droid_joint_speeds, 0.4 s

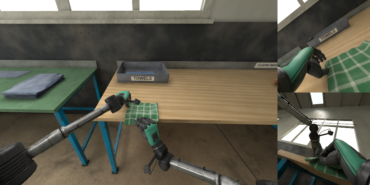R joints 53 29 -84 74 65 63 -12, 583 9 12, 77 63 -5, 6 1 100, 0, tips 14 37 126, 21 50 126, 4 49 126, -13 47 122, -27 49 109. L joints 69 26 -64 78 12 -46 63, 732 64 25, 42 -16 -89, -90 2 -43, 30, tips 15 -25 124, 21 -70 125, 4 -70 125, -12 -69 122, -27 -72 109. Torso joints 179. Base. Head 0 20. Camera 187 0 444, 85 0 -53, 0 -100 0

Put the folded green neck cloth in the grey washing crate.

[0.00, 0.04, 0.00, 0.02, -0.01, 0.01, 0.02, 1.00, 0.014, 0.089, -0.054, -0.006, -0.051, -0.027, 0.001, -0.026, -0.014, 0.000, 0.000, 0.000, 0.000, 0.000, 0.000, 0.00, -0.02, 0.00, -0.01, -0.01, -0.01, 0.01, 0.67, 0.000, 0.000, 0.000, 0.000, 0.000, 0.000, 0.000, 0.000, 0.000, 0.000, 0.000, 0.000, 0.000, 0.000, 0.000, 0.000, 0.000, 0.000, 0.000, 0.00, 0.00]
